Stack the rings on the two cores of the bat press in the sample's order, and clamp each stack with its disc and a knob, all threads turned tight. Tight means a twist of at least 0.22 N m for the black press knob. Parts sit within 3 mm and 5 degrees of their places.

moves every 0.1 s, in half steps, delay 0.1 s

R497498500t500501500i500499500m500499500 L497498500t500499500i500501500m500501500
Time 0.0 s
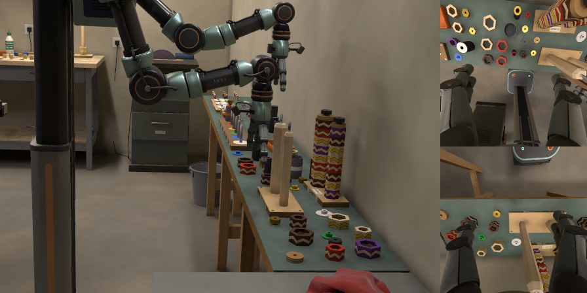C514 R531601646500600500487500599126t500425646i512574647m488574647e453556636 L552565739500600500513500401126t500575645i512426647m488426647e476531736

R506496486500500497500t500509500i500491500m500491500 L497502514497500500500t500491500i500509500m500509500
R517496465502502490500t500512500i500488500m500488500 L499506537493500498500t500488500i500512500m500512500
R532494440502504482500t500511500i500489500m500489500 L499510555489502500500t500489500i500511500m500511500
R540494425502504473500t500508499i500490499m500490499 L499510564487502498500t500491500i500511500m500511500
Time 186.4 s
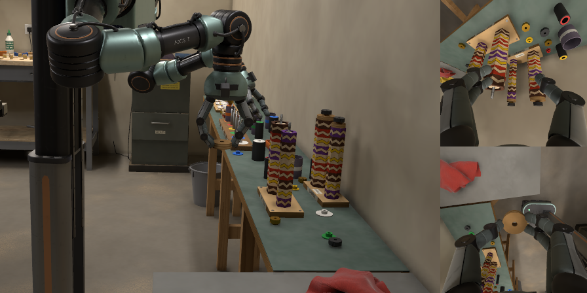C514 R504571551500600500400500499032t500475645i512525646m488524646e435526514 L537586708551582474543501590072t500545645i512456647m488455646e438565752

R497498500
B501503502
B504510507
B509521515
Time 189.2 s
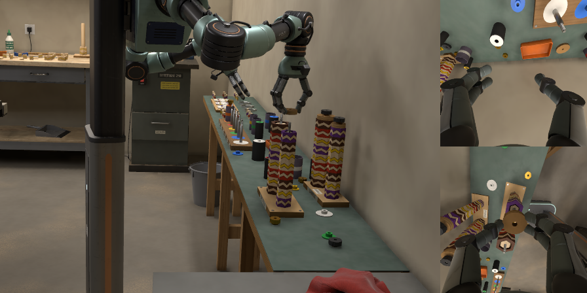C514 R553571658500600500407500464032t500475645i512525646m488524646e502525599 L530586817557582494509501600073t500545645i512456647m488455646e421565824

R499510499
R499520496500502500500
R499524496
R499520496
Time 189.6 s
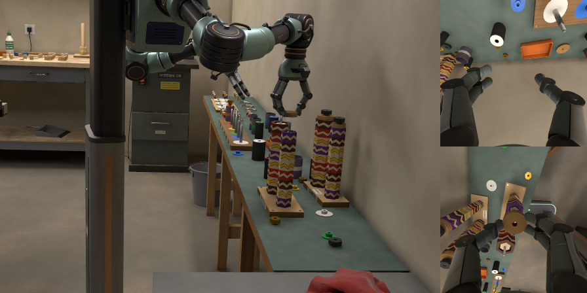C514 R554573658500600500407500464032t500475645i512525646m488524646e501526599 L530586817557582494509501600073t500545645i512456647m488455646e421565824

R497510497
hold
hold
hold
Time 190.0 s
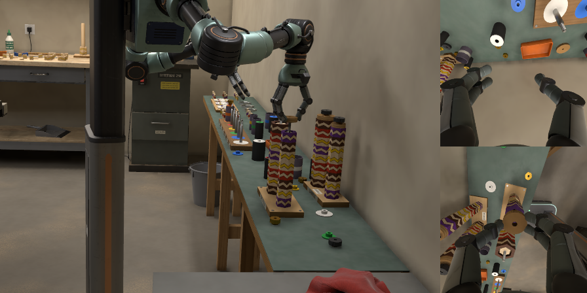C514 R554576657500600500406500465032t500475645i512525646m488524646e500528600 L530586817557582494509501600073t500545645i512456647m488455646e421565824

hold
R497500500
R499502501501502499500
R499506501
R497508500
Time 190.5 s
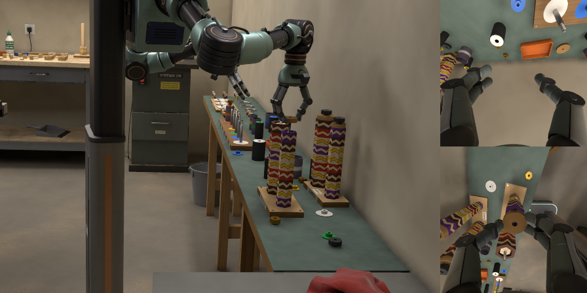C514 R554577657500600500406500465032t500475645i512525646m488524646e500528600 L530586817557582494509501600073t500545645i512456647m488455646e421565824

R497510500
R497508500
R497504500
hold
